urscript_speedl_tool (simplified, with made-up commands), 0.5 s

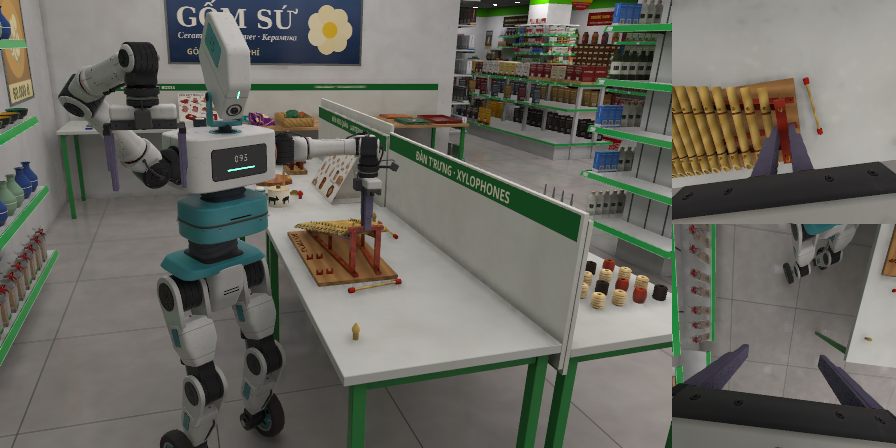R -395 292 1139, 0 100 0, 97 0 26, 128. L 109 558 1673, 0 100 0, 27 0 -96, 17. Base. Camera 739, 1 31 95, 100 -2 0

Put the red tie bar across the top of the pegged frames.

right: speedl(in_tool([0.000, 0.000, 0.000, 0.00, 0.00, 0.00]), a=5)
right: rq_move(0)
left: speedl(in_tool([0.000, 0.000, -0.002, 0.00, 0.00, 0.00]), a=5)
left: rq_move(199)
set_base([0.000, 0.000, 0.000])
